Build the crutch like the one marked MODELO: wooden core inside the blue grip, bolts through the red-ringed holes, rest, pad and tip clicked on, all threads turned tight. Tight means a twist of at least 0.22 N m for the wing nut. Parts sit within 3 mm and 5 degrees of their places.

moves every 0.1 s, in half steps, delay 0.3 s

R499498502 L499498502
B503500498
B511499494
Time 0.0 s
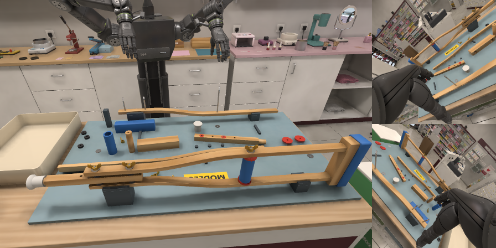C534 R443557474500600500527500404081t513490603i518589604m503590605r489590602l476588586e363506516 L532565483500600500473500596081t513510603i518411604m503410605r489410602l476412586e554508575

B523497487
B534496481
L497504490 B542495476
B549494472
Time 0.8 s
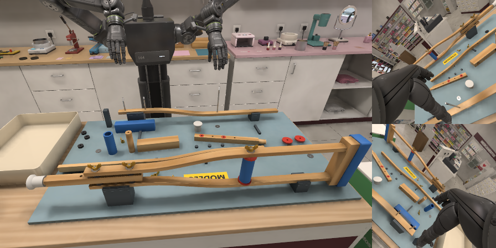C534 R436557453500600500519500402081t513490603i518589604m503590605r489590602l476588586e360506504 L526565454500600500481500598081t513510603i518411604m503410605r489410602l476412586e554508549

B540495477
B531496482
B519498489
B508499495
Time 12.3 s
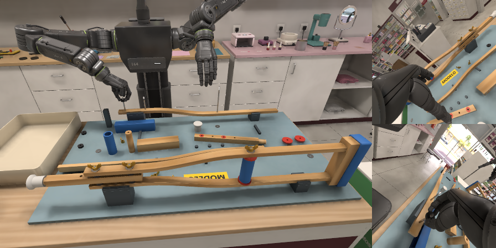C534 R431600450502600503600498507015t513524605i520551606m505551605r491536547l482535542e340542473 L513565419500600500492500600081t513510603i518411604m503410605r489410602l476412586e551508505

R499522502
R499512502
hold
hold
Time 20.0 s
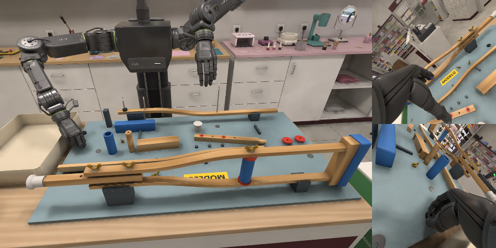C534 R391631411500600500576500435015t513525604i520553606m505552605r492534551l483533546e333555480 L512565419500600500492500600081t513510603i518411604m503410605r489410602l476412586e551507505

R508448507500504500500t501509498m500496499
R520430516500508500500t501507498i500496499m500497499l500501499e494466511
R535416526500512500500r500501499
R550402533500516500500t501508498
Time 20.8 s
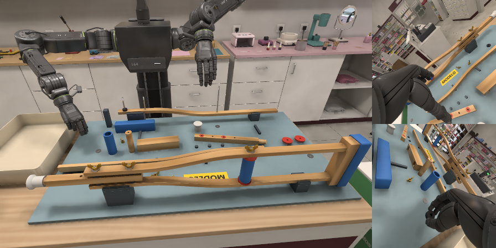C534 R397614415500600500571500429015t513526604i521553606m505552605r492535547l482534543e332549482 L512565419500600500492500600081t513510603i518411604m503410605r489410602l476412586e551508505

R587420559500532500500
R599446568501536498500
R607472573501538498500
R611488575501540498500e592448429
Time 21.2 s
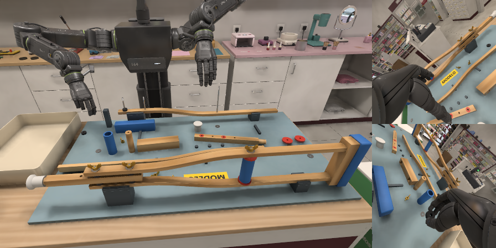C534 R409597423499600500559500420014t513526604i520553605m505552605r491536547l482535543e333541483 L512565419500600500492500600081t513510603i518411604m503410605r489410602l476412586e551508505

R613496575501542498500
R612498577501542498500e641436428
R609500576501540498500e656420446
R602498571501538498500e668410470
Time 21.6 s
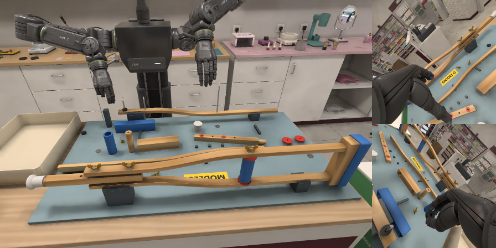C534 R427592434499600500540500408014t513526604i520553606m505552605r491536547l482535543e343532475 L512565419500600500492500600081t513510603i518411604m503410605r489410602l476412586e551508505

R586498561501532498500e656416493
R568498548500526500500e630432507
R543500533500518500500e589454513
R521500518e548476509
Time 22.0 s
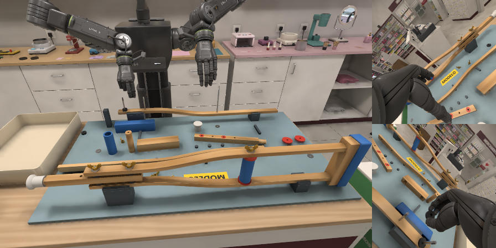C534 R445592446500600500518500402014t513526604i520553606m505552605r491536547l482535543e368519464 L513565419500600500492500600081t513510603i518411604m503410605r489410602l476412586e551508505

Re518492504
Rt500507498i500495499m500496498
hold
hold
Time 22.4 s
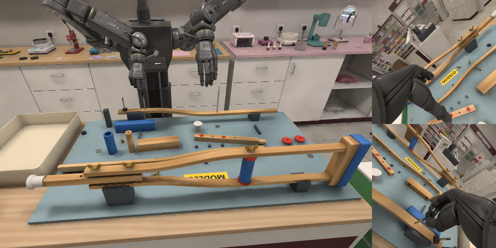C534 R453592452499600500508500400014t513526604i520553606m505552605r491536547l482535543e386510466 L513565419500600500492500600081t513510603i518411604m503410605r489410602l476412586e551508505

Rt500508498m500497499
hold
hold
R496500501
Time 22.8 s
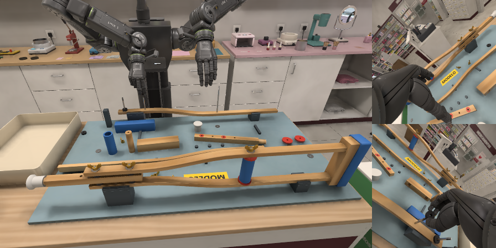C534 R453592452500600500508500400014t513525604i521553606m505552605r491536547l482535543e386509466 L513565419500600500492500600081t513510603i518411604m503410605r489410602l476412586e551508505

hold
hold
hold
R496508505497500497500e504498501
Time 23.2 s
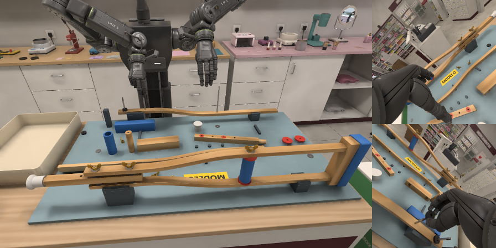C534 R453592451500600500508500400015t512525604i521553606m505552605r491536547l482535543e386510466 L513565419500600500492500600081t513510603i518411604m503410605r489410602l476412586e551508505

R495516507496500494500e510496502
R495518507
R496516505t502508498
R497514503
R497514501
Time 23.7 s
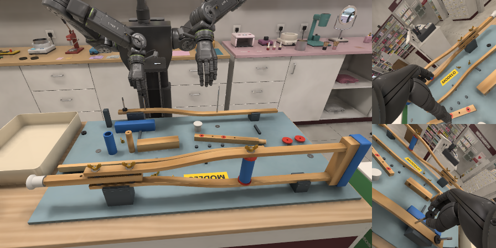C534 R452593452501600499508499400014t512525604i521553606m505552605r491536547l482535543e386509466 L513565419500600500492500600081t513510603i518411604m503410605r489410602l476412586e551508505

R497522501
R499534502
R499552502
R499564502e530538475
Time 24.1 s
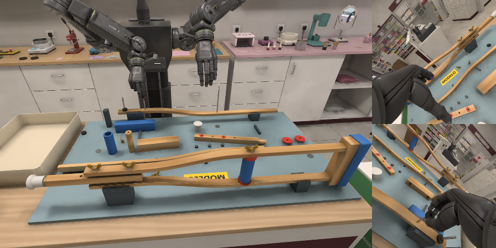C534 R452596452502600498508498400015t513525604i521553606m505552605r491536547l482535543e388510465 L513565419500600500492500600081t513510603i518411604m503410605r489410602l476412586e551507505

R497560501
R497548503
R497532503
R499522504
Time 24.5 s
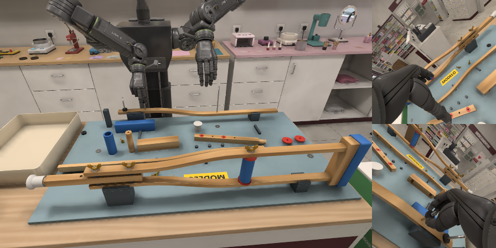C534 R452603452502600498508498400015t513525604i521553606m505552605r491536547l482535543e391515461 L513565419500600500492500600081t513510603i518411604m503410605r489410602l476412586e551507505

hold
hold
R497500501
hold
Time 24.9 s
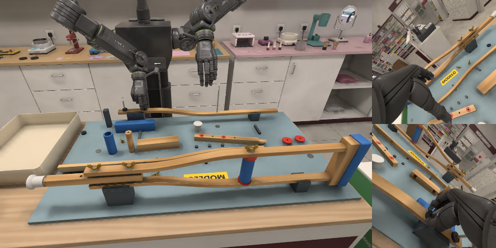C534 R452611452502600498508498400015t513525604i521553606m505552605r491536547l482535543e394519459 L513565419500600500492500600081t513510603i518411604m503410605r489410602l476412586e551508505

hold
Rt500504499i499498499m500498499
Rt499500500i500499500m500500501
Rt500499500i500501500m500501500
Rt500499500i500502500m500502500
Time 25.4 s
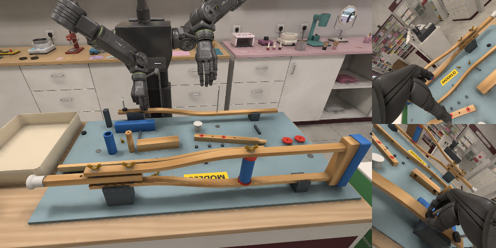C534 R452611452502600498508498400015t513525604i521553606m505552605r491536547l482535543e394520459 L513565419500600500492500600081t513510603i518411604m503410605r489410602l476412586e551508505

Rt500498500i500503500m500503500
Rt500497500i500503500m500504500
Rt500495500i500506500m500508500r500500502l500499502
Ri499505499m500508500r500499503l500499503
